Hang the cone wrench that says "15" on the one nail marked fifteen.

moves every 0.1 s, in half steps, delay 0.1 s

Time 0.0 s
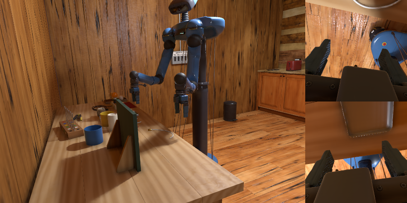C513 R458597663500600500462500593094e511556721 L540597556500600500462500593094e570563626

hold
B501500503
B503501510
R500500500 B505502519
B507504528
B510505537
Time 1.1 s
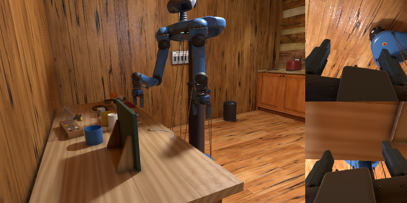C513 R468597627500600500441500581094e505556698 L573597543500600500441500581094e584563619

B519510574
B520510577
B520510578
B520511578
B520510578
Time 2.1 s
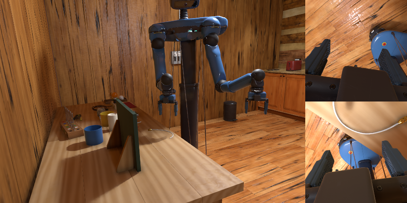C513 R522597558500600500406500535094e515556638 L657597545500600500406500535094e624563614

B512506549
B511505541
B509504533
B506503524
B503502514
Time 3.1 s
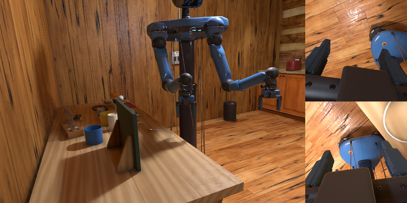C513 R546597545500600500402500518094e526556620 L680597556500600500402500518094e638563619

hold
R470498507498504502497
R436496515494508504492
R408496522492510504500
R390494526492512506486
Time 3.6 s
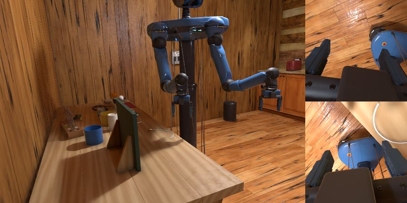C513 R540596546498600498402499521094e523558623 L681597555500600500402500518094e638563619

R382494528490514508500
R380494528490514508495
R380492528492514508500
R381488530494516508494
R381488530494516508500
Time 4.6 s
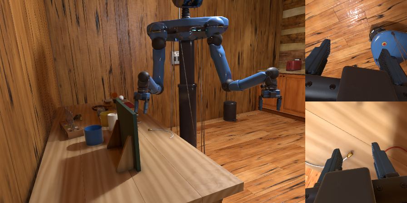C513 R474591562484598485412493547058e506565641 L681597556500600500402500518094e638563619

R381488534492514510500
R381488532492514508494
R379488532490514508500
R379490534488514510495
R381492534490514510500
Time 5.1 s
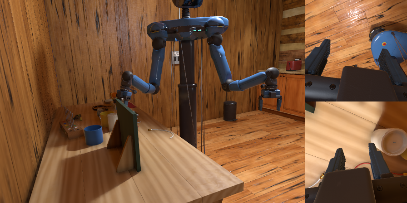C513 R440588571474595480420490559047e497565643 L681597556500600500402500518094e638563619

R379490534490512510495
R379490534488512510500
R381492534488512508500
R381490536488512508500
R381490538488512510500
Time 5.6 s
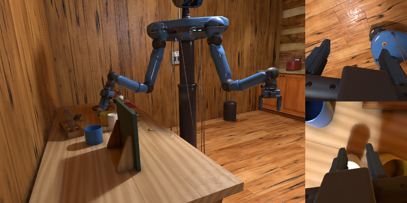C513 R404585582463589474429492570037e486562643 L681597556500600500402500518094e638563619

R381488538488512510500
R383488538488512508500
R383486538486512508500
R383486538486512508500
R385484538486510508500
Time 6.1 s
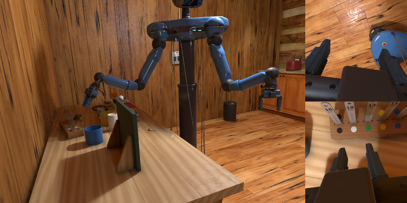C513 R371582593453583468438495578037e470555644 L681597556500600500402500518094e638563619

R393484536486510508500
R415488530490508506500
R438490521492506504500
R468492509
R492496500
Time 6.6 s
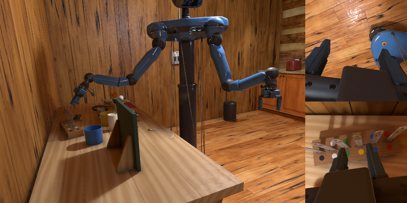C513 R348580601447577464444500583037e455545646 L680597556500600500402500518094e638563619

R500498498500500502500
hold
R500504498
R492520496
R484536490
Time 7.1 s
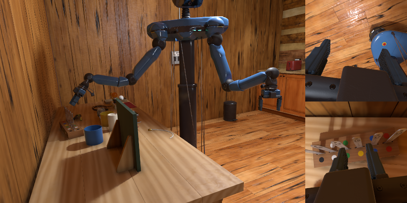C513 R347579601446576464444500583037e454544646 L681597556500600500402500518094e638563619

R478540486
R476536484
R480530486
R484522488
R492512494
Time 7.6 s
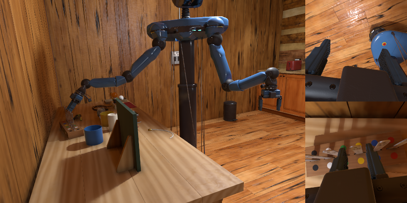C513 R341590597447576464444500583037e448538644 L680597556500600500402500518094e638563619

hold
hold
R500500500500500500463
R500500500
hold
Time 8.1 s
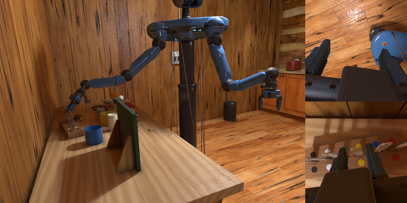C513 R340591596446576464444500583037e447536643 L681597556500600500402500518094e638563619

hold
hold
hold
hold
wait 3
R500474500
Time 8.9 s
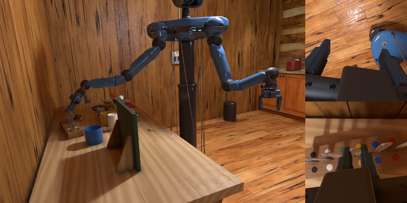C513 R340591596447576464444500583019e447536643 L681597556500600500402500518094e638563619

R500446500
R506434504502500500500
R518436512504500500500
R550452527508498496500
R585470540510498492500
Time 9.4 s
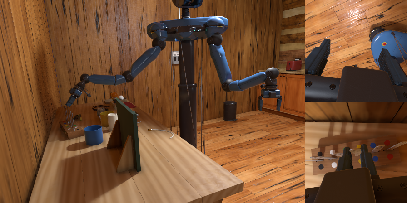C513 R342579598447577465444499583019e449539644 L680597556500600500402500518094e638563619

R603484540512498492500
R611490528512498494500
R610496500508498496500
R603500468504498500500
R589504436500498504500
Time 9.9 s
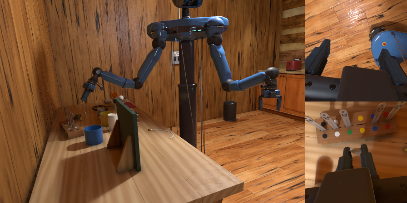C513 R369573605451583472443494582019e467555648 L681597556500600500402500518094e638563619

R574506415494498506500
R566506405492498508500
R564506405492500508500
R570508411492500506500
R579508419494500504500
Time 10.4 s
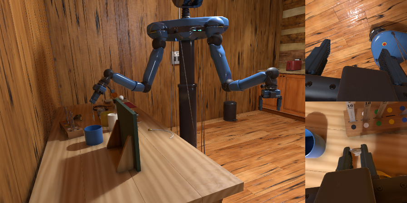C513 R391575582446578468442494581019e482561643 L681597556500600500402500518094e638563619

R587508426496500504500
R593510434
R597512442500502500500
R601512446502502500500
R601512450504502498500
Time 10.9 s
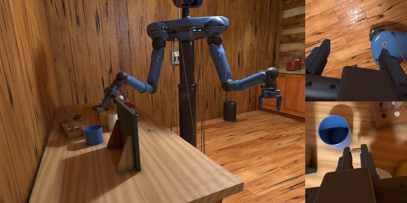C513 R416577563444576467443494582019e494564641 L681597556500600500402500518094e638563619

R603512452502504498500
R601512450502504498500
R599512446504504498500
R595508438502506498500
R591506432500508498500
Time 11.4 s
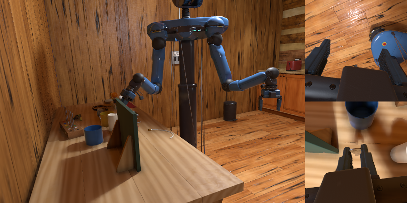C513 R444581549443577471447492584019e503564636 L681597556500600500402500518094e638563619

R579502421498508498500
R566496411498510498500
R554490403496510498500
R546486397494510498500
R536484399492512498500
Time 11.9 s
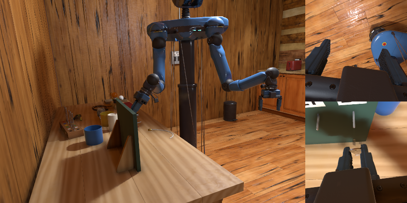C513 R465581525441577475455494589019e508555617 L681597556500600500402500518094e638563619

R526482404492510498500
R519482424494508500500
R513486446496506500500
R503494472
R500496492498500498500
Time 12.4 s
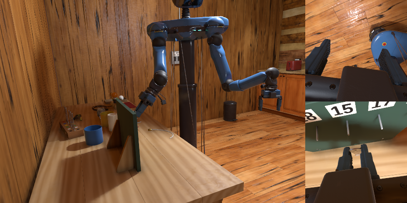C513 R473577502439576477464499593019e511537595 L681597555500600500402500518094e638563619

hold
hold
hold
hold
R496500500
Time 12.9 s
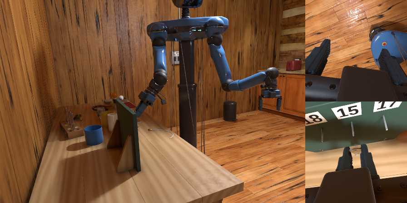C513 R473577501440577477464500593019e511535595 L680597556500600500402500518094e638563619

R492498498
R490496498
R490496498
R490498498
R490500498
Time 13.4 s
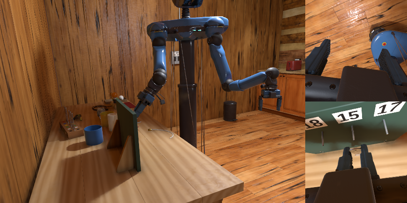C513 R471576501440577477464500593019e510535594 L681597556500600500402500518094e638563619

R490500496
R490498496
R490500496
R490502496500498500500
R490500498
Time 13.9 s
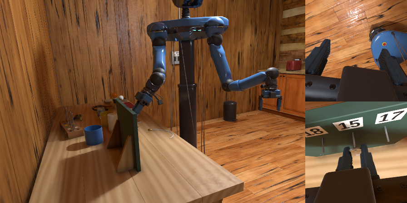C513 R468577500440576477464500593019e509533593 L681597556500600500402500518094e638563619

R490500498
R490500496
R490500496
R490500496
R492500498
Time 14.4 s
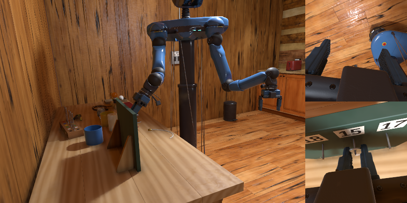C513 R465577498440576476463500593019e507532592 L681597556500600500402500518094e638563619

R496502498
hold
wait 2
R500500502
R500500502500500500521
hold
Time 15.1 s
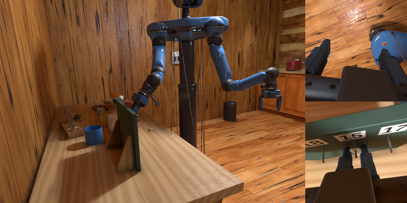C513 R464578498440576476463500593019e506531592 L681597556500600500402500518094e638563619

hold
hold
hold
hold
R506496502
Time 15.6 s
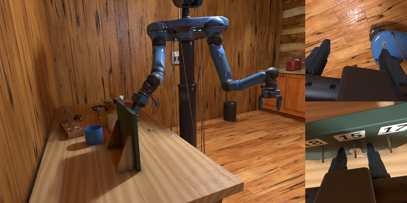C513 R464578498440577476463500593040e506531592 L681597556500600500402500518094e638563619

R522488510
R538478515500500500518
R546470519
R550464521500500502540
R556458521500500502540
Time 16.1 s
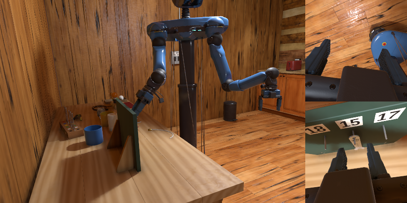C513 R471573501440577476463500593040e510535595 L681597556500600500402500518094e638563619

R556456521500502500540
R546462519500502500535
R530474513
R514488506
hold
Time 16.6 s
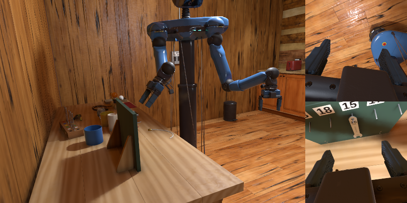C513 R484563506440576476463500593094e516539598 L681597556500600500402500518094e638563619

hold
hold
hold
hold
hold
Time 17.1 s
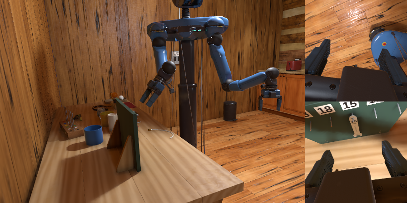C513 R485563506440576476463500593094e517539597 L681597556500600500402500518094e638563619

hold
hold
hold
hold
hold
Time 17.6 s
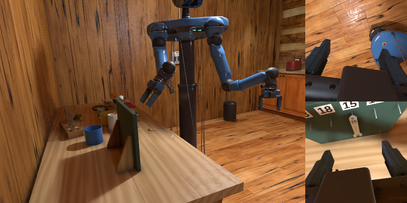C513 R485563506440576476463500593094e517539597 L681597556500600500402500518094e638563619

done
